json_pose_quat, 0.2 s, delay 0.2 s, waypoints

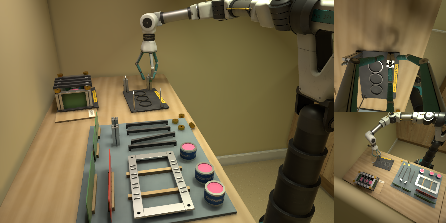R 404 -722 77, 2 -2 -100, -90 44 -3, 43, tips 0 -28 200, 25 15 200, -24 14 200. Base. Camera 683 558 521, -26 -86 -44, -96 28 1
{"arm": {"position": [0.404, -0.722, 0.077], "rotation": [0.004, -0.527, 0.850, -0.014], "gripper": 0.043, "thumb": [0.000, -0.028, 0.200], "index": [0.025, 0.015, 0.200], "middle": [-0.024, 0.014, 0.200]}, "base": [0.000, 0.000, 0.000]}

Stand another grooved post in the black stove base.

{"arm": {"position": [0.404, -0.722, 0.087], "rotation": [0.004, -0.524, 0.851, -0.014], "gripper": 0.044, "index": [0.024, 0.015, 0.200], "middle": [-0.025, 0.014, 0.200]}, "base": [0.000, 0.001, 0.000]}
